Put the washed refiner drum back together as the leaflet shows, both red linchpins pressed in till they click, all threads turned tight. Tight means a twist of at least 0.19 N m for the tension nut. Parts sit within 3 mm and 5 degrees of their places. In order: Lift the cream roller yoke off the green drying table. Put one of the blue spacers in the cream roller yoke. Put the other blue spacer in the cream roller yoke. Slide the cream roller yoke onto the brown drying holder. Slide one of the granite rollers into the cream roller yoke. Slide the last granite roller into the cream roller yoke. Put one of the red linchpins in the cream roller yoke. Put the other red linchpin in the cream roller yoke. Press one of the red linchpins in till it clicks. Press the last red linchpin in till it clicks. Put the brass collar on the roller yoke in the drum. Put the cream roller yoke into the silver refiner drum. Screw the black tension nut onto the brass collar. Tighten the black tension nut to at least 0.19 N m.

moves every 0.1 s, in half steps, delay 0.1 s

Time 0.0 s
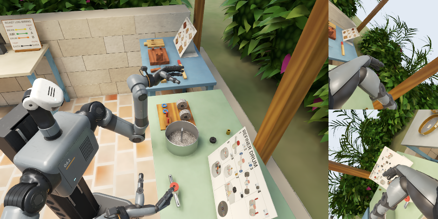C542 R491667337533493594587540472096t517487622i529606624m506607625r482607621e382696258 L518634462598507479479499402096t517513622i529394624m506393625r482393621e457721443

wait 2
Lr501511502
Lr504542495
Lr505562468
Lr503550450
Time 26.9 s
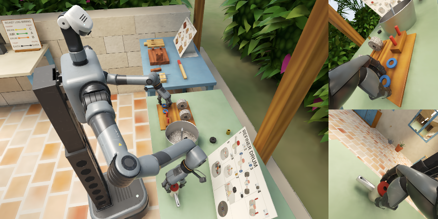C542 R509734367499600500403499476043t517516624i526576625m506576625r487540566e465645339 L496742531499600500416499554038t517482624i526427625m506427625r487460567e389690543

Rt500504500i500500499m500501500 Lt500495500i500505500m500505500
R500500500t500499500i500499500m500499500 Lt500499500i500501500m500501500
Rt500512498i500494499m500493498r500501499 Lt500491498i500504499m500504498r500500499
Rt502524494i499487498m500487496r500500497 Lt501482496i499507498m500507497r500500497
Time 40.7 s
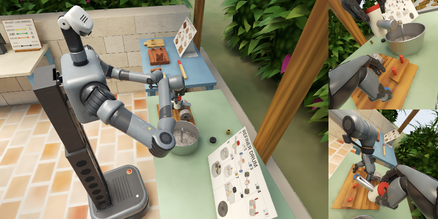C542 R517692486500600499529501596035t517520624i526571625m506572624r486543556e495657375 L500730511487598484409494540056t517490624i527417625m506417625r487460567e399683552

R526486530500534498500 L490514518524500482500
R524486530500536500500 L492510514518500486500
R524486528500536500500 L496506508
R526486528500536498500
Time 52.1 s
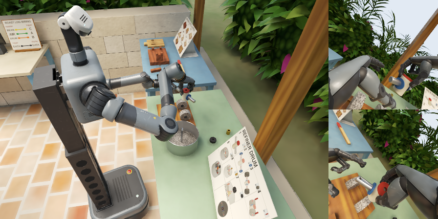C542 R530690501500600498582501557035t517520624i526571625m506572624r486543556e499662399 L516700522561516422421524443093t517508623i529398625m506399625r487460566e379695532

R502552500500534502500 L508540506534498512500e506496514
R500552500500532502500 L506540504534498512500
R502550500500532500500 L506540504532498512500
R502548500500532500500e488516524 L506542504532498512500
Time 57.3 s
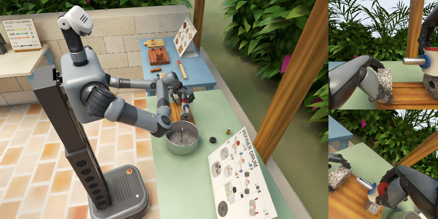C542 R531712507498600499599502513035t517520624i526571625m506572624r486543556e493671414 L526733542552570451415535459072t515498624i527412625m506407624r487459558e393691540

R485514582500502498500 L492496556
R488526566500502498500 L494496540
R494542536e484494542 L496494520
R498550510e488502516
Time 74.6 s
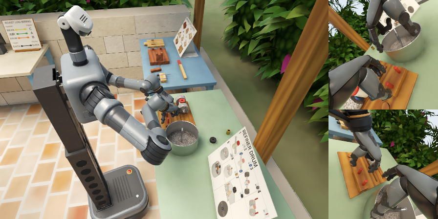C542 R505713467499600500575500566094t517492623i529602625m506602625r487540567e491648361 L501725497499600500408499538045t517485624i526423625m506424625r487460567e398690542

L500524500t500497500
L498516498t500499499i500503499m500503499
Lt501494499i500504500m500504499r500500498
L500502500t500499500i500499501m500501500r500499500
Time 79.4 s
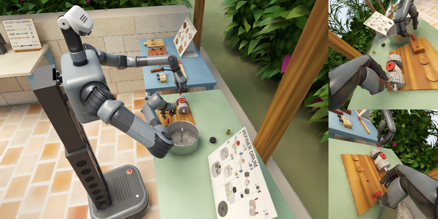C542 R502726483499600500575501566035t517521623i526573625m506573625r487540567e494662377 L525718545505600497443505582000t518463622i524450622m506443625r486457557e424667556

R500526500 L500514500
R500516500 L498516500
L498516498
L498516498
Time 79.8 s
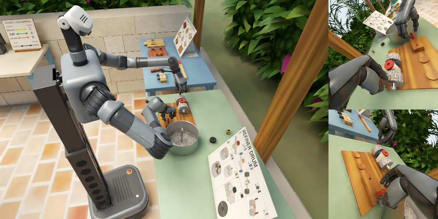C542 R502731483499600500575501566035t517521623i526573625m506573625r487540567e493664378 L525721545505600497443505582000t518462622i524450622m506443625r486457557e424668555

L498516500
L500514502t499486495i500501500m500514493
hold
hold
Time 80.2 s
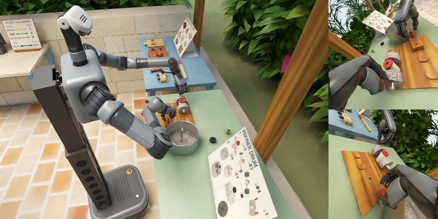C542 R502731483500600500575501566035t517521623i526573625m506573625r487540567e493664378 L525723545505600497443505582000t518462622i524450623m506443625r486457557e425669555

hold
hold
Rt500504500i500495500m500495500 Lt499493498m500507497
Lt501500500i500499500m500501500
Ri500495500m500495500 Lt500501500m500499500
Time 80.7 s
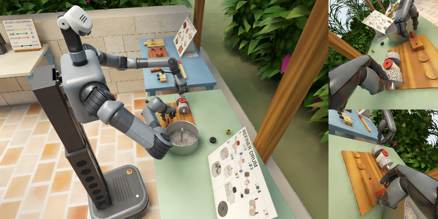C542 R502731483500600500575501566033t517522623i526571625m506571625r487540567e493664378 L525723545506600497443505582000t518463623i524450623m506443625r486457557e425669555

Rt500503500i500495500m500495500 Lt500501500i500498500m500499500
Ri500495500m500495500 Lt500502500i500497501m500498500
Rt500503500i500495500m500495500 L500502500t500502500i500496501m500498500
Rt500503500i500495500m500495500 Lt499510500i501487501m500491499r500501504
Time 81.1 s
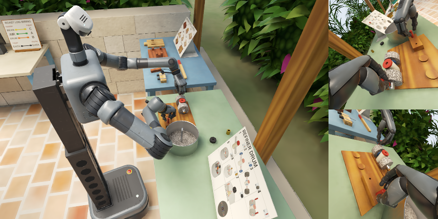C542 R502731483499600500575501566022t517526623i525565625m506564625r487540567e493664378 L525724545505600497443505582004t518465623i524448623m506440625r486457557e425669555

Rt500503500i500495500m500495500 Li501484501m500491499r500501505
Rt500503500i499495500m500495500 Lr500501505
Rt500504500i499495500m500495500 Lm500498500r500501505
Rt500504500i499494500m500495500 Lr500501504
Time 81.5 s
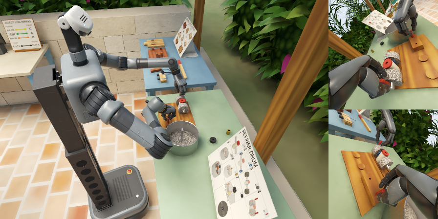C542 R502731483499600500575501566012t517530623i525558625m506558625r487540567e493664378 L525724545505600497443505582025t517474623i525433624m506431624r487458562e425669554

Rt500504501i499494500m500494500 Lr500501503
Rt500503499i500498499m500498498 Lr500501502
Rt501511496i500496497m500495496r500500497
Rt501518493i500494496m500492495
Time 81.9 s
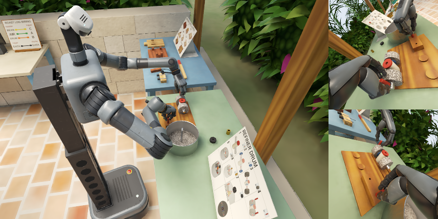C542 R502731483500600500575501566006t517532624i524552625m506555626r487540567e493664378 L525724545505600497443505582027t517475623i526431624m506431624r487460566e425669554

Rt501514495m500492496r500500497
R500492500t500509497i500497499m500493497r500500497
R500476500r500500497
R502458502500498500500r500500497
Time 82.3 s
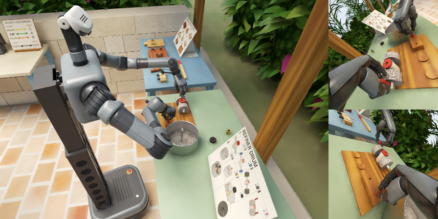C542 R502730483499600500575501566002t518535623i524551623m506555624r487540563e493664378 L525724545505600497443505582027t517475623i526431624m506431624r487460567e425669554

R504446506500494500500r500500497e518470500
R518448518500486498500e522464506
R538462536502476498500r500501497e524466516 L500498500
R550474548502468498500e526468524 L500492500
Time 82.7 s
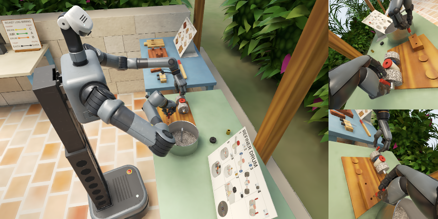C542 R504720485500600500571500570003t518535623i524552623m506555625r487540559e496658378 L525723545505600497443505582027t517475623i526431624m506431624r487460567e425669554

R552478550502466496500t500510497m500492496e526468528 L500478500
R552480550504466496500t500512496i500496498m500491495r500501499e526464532 L500468502
R552482548504466496500t500514495i500495498m500490495 L500464500
R554490546504470496500t500515495r500501499 L506472492
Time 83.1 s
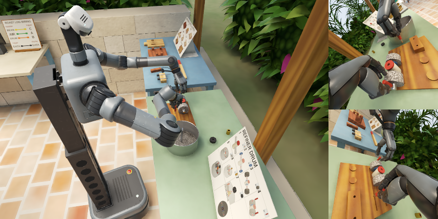C542 R515715496502600502551497586002t518535623i524551623m506555624r487542557e502651385 L525719545505600497443505582027t517475623i526431624m506431624r487460567e424668556

R556504542504476496500t500516495i500494498m500489495 L520486476
R550518532502486498500 L522502474
R538524520 L514510486
R520520510 L502514498
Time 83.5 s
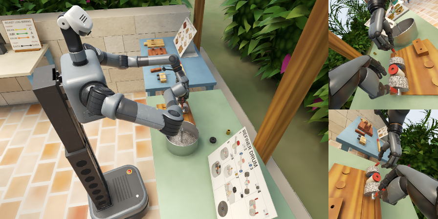C542 R527716506504600504535495594002t518535623i524551623m506555625r486543556e505647394 L528716541505600497443505582027t517475623i526431624m506431624r487460567e427667555

R506508504 L498516500
Rt499509497i500498499m500490495 L496518500
L496524500t500501501
L500530500
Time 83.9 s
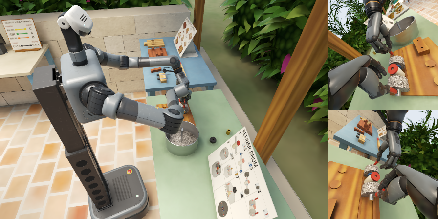C542 R529718507504600504535495594002t518535623i524551623m506555625r486543556e505648396 L529718541506600498443505582026t517474623i526431624m506431624r487460567e428667554

R504502500500498500500 L500532500
L500524500t500503501
R502502502500500500500
R502502502 L496514500
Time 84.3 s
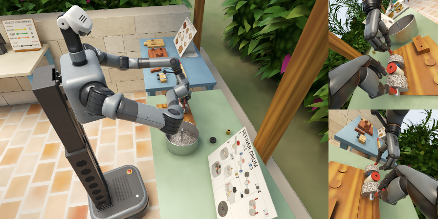C542 R529718507504600505534494594002t518535623i524551623m506555625r486543556e505648396 L529720541506600498443505582026t516474623i526431624m506431624r487460567e428668553

L498500502t501504501
L496480508t501504501
L486458516
L472454522t500499500
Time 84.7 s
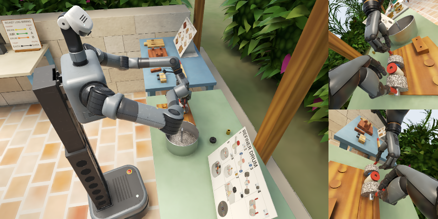C542 R530718507504600505534494594002t518535623i524551623m506555625r486543556e505648396 L529719541505600498443504582029t517477624i526431624m506431624r487460567e427668554

L464466526
L470480522
hold
hold
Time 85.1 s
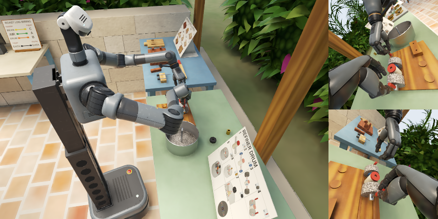C542 R529718507504600505534494594002t518535623i524551623m506555625r486543556e505648396 L522711546505600498443505582029t517476624i526431624m506431624r487460567e421667559

hold
hold
Rt498510497i500499500 L498498500
R498498500
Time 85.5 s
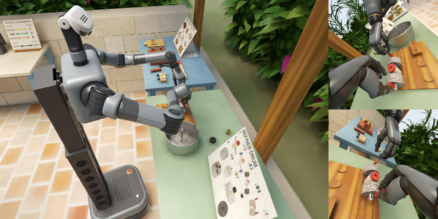C542 R530718507504600505534494594002t518535623i524551623m506555625r486543556e505648396 L522711546505600497443505582029t517476624i526431624m506431624r487460567e420667559

R498498500 L498498502
hold
hold
R498500500
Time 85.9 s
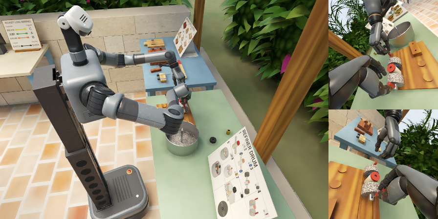C542 R529718507504600505534494594003t517535623i524552624m506555625r486543556e505648396 L522711546505600497443505582029t517476624i526431624m506431624r487460567e420666559

hold
hold
R500504502498500500500
R500508504
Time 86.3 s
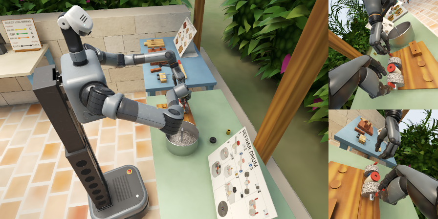C542 R529718507504600505534494594003t517535623i524552624m506555625r486543556e505648396 L522711546505600497443505582029t517476624i526431624m506431624r487460567e420666559

R500510504498500502500
R498510502
R498512500
R500516498
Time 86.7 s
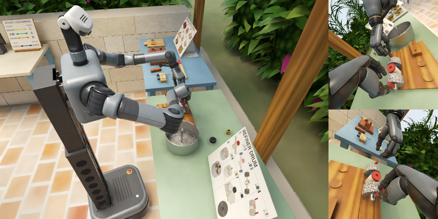C542 R529720508503600503534496594003t517535623i524552624m506555625r486543556e505648398 L522711547505600497443505582029t517476624i526431624m506431624r487460567e420666559

R500516498
R500516500
R500516500t500512496m500489494
R500516498t500514495i500498499m500488493 L500500500
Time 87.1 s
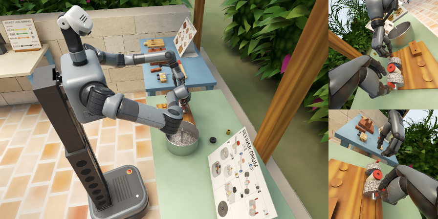C542 R529723508503600504534496594003t517535623i524551624m506555625r486543556e504650398 L522711546505600497443505582029t517476624i526431624m506431624r487460567e420666559

Rt500516494i500497499m500487493
Rt500516494
hold
hold
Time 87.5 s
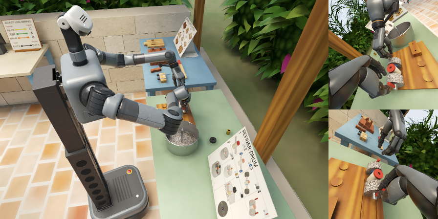C542 R529724508503600504534496594002t517535623i524551624m506555624r486543556e504651398 L521711546505600497443505582029t517476624i526431624m506431624r487460567e420667559

Rt500508498i500498500m500493497
R500504500t500499500i500500499m500499500
Ri500501500m500501500
R500506498t500499500i500502500m500502500
Rt500499500i500503501m500502500
R500498498t500498500i500503500m500502500
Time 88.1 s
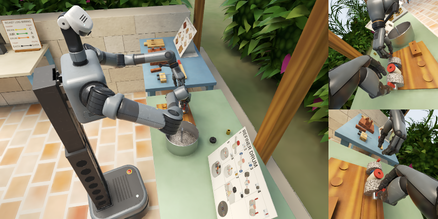C542 R529725508503600503534496594006t518533623i524553624m506558625r486543556e504651398 L522711546505600497443505582029t517476624i526431624m506431624r487460567e420667559

R498484500t499490500i501514500m500511499r500499504
R498470500t499490500i501514500m500513499r500499505
R500464500t500494501m500508500r500499505
R502466502t500499501r500499506
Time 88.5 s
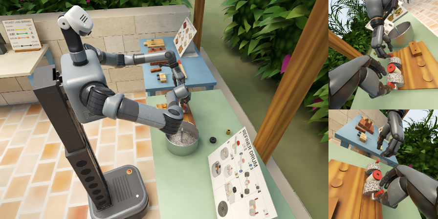C542 R529720508503600503534496594027t517524623i525566624m506569624r487542560e505650398 L522711546505600497443505582029t517476624i526431624m506431624r487460567e420667559

R508480516r500499505e508482516
R514494528t500501500i500501500r500499504
R512506522
R504512508
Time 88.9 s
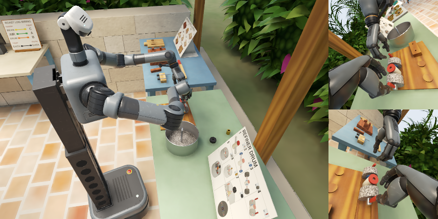C542 R531717512503600503534496594028t517524624i526569624m506569625r487540566e506646401 L522711546505600497443505582029t517476624i526431624m506431624r487460567e420667559

R500516500
R500520496
R500520498
R500522500
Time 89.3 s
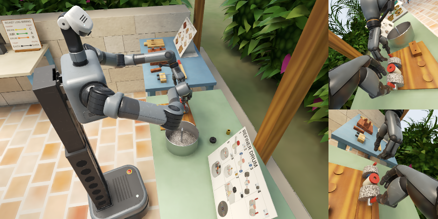C542 R531720512503600503534496594028t517525623i526569624m506569625r487540566e506648402 L521711546505600497443505582029t517476624i526431624m506431624r487460567e420667559

R500526500
R500528498t500498500
Rt501497501
R502524496
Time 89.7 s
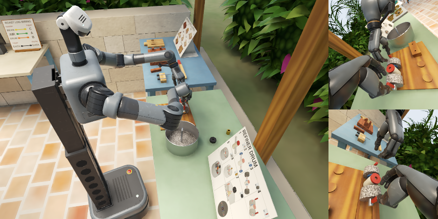C542 R531722512504600503534496594027t516526623i526569624m506569625r487540566e505649403 L521711546505600498443505582029t517476624i526431624m506431624r487460567e420667559

R502502498
R498482496
R492462488
R480450478
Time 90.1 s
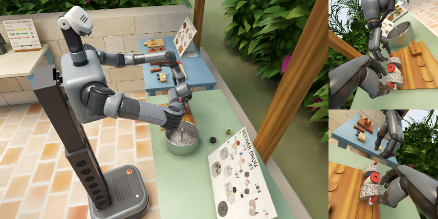C542 R531720511503600503534496594029t517524624i526569624m506569625r487540566e505649402 L522711547505600497443505582029t517476624i526431624m506431624r487460567e420667559

R474460468t500501500
R474474468
R484488480
R494498494
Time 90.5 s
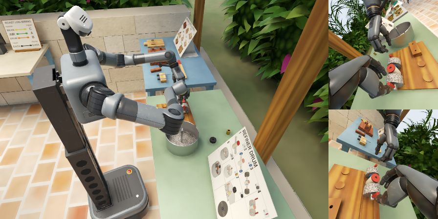C542 R526712505503600503534496594029t517524624i526569624m506569625r487540566e506645394 L522711546505600497443505582029t517476624i526431624m506431624r487460567e420667559

hold
hold
hold
hold
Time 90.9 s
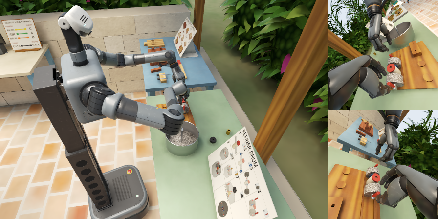C542 R526712505503600503534496594029t517524624i526569624m506569625r487540566e505645393 L522711547505600497443505582029t517476624i526431624m506431624r487460567e420667559

R502500498
hold
hold
hold
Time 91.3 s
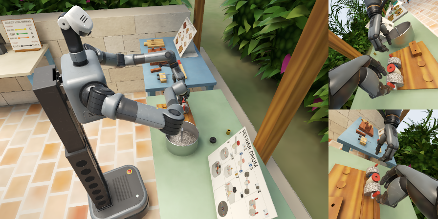C542 R526713505503600503534496594029t517524624i526569624m506569625r487540566e506645393 L522711546505600497443505582029t517476624i526431624m506431624r487460567e420667559

R500474500e504480496 L492476512496492496500
R498446500e508462494 L486450524492484492500
R496424500 L480432534490478488500
R496412500 L476422540488474486500
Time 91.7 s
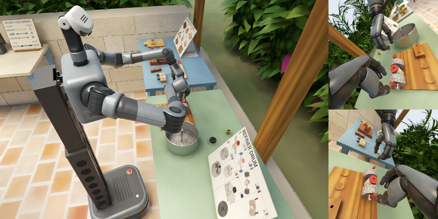C542 R526705504503600503534496594029t517524624i526569624m506569625r487540566e506641392 L520704550510599494437511577029t517476624i526431624m506431624r487460567e416666561

R498406500 L476416542486474486500
R500406500 L478416542486474486500
R500406500 L478418542486472484500
R498408500e502446496 L476420540486472484500
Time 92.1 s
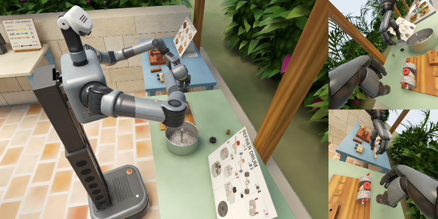C542 R526684505503600503534496594029t517524624i526569624m506569625r487540566e508631390 L515685559523597488425525561029t517476624i526431624m506431624r487460567e404665566

R498408498 L476418540486474486500
R498406500 L476416542486474486500
R500408500 L478420540488474486500
R500410500 L478422538488474486500
